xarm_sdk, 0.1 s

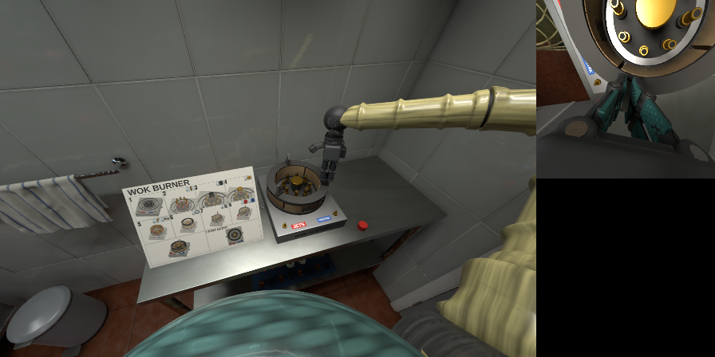R 624 -335 182, -16 -1 -99, 90 -41 -15, 9. Base. Camera 132 -14 679, 72 -11 -69, -16 -99 0
arm.set_servo_cartesian([624.3, -334.9, 181.6, -171.6, 4.4, 66.1])
arm.set_gripper_position(71)
base.move(0.0, 0.0, 0.0)

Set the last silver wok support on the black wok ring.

arm.set_servo_cartesian([625.0, -334.9, 178.9, -171.6, 4.4, 66.1])
arm.set_gripper_position(0)
